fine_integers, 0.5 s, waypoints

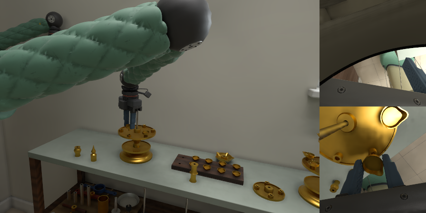R 667 -89 181, 0 0 -100, 2 -100 0, 33. L 563 523 429, 0 0 -100, 0 -100 0, 110. Base. Camera 151 -852 500, 65 72 -24, 75 -66 6
66686,-8893,18132,31376,361,-6,3307,56277,52290,42928,31409,15,-55,11000,0,0,0

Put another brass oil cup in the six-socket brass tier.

66568,-8986,17423,31416,364,46,0,56136,52144,43070,31413,7,-30,11000,6,5,9
